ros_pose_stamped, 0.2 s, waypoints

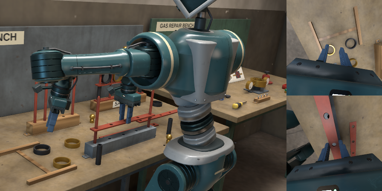R 328 -2 120, -1 1 -100, 100 0 -1, 30. L 360 351 152, 11 18 -98, 87 -50 0, 34. Base. Camera -726 1133 700, 62 -73 -29, -73 -67 12
right_pose: {position: {x: 0.3280, y: -0.0024, z: 0.1204}, orientation: {x: -0.707, y: -0.707, z: 0.000, w: 0.004}}
right_gripper: {position: 0.0299}
left_pose: {position: {x: 0.3603, y: 0.3508, z: 0.1515}, orientation: {x: -0.860, y: -0.499, z: -0.093, w: 0.053}}
left_gripper: {position: 0.0343}
base: {forward: 0.0000, left: 0.0000, turn_left: 0.000}

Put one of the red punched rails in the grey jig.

right_pose: {position: {x: 0.3268, y: -0.0025, z: 0.0854}, orientation: {x: -0.706, y: -0.708, z: -0.001, w: -0.002}}
right_gripper: {position: 0.0000}
left_pose: {position: {x: 0.3602, y: 0.3508, z: 0.1517}, orientation: {x: -0.860, y: -0.498, z: -0.091, w: 0.054}}
base: {forward: 0.0006, left: 0.0006, turn_left: 0.001}
